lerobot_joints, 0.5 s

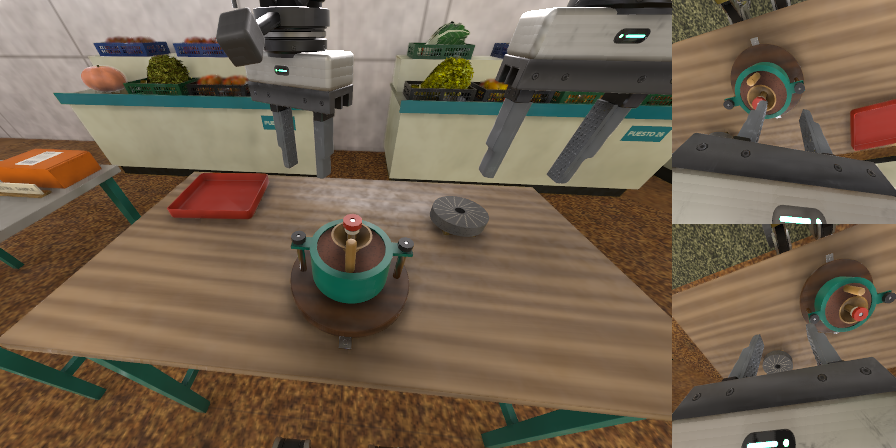R joints 145 43 -114 106 -48 96 -118, 355 -183 327, -1 0 -100, 10 100 0, 60. L joints 135 21 -111 91 -48 88 -147, 407 63 300, 0 0 -100, 48 88 0, 46. Torso joints 377. Base. Head 3 41. Camera 124 5 438, 75 5 -66, 6 -100 0
{"right_j1.pos": 145.4, "right_j2.pos": 43.4, "right_j3.pos": -114.5, "right_j4.pos": 106.5, "right_j5.pos": -48.5, "right_j6.pos": 95.7, "right_j7.pos": -117.8, "right_grip.pos": 55, "left_j1.pos": 135.0, "left_j2.pos": 20.6, "left_j3.pos": -111.5, "left_j4.pos": 91.2, "left_j5.pos": -48.3, "left_j6.pos": 87.7, "left_j7.pos": -146.9, "left_grip.pos": 42, "t1.pos": 376.7, "forward.pos": 0.0, "left.pos": 0.0, "turn_left.pos": 0.0, "pan.pos": 3.5, "tilt.pos": 41.2}

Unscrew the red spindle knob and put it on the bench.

{"right_j1.pos": 135.1, "right_j2.pos": 49.1, "right_j3.pos": -120.6, "right_j4.pos": 101.7, "right_j5.pos": -61.6, "right_j6.pos": 90.5, "right_j7.pos": -125.3, "right_grip.pos": 55, "left_j1.pos": 124.4, "left_j2.pos": 10.3, "left_j3.pos": -109.0, "left_j4.pos": 84.1, "left_j5.pos": -54.9, "left_j6.pos": 83.1, "left_j7.pos": -161.6, "left_grip.pos": 42, "t1.pos": 377.6, "forward.pos": -0.2, "left.pos": 0.0, "turn_left.pos": 0.0, "pan.pos": 3.5, "tilt.pos": 41.2}
